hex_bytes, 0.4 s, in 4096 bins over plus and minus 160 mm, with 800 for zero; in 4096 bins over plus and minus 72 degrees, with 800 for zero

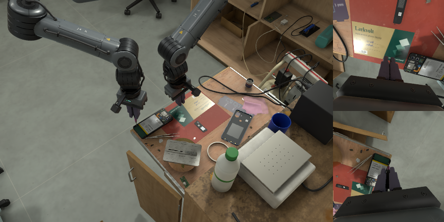R -129 860 629, -1 100 0, -94 -1 33, 11. L 44 900 720, 11 99 8, -76 14 -63, 7. Camera 1696, -1 80 60, 100 1 0

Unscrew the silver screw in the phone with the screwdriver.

8148058017FB7E5800FFF800800800800800800E97
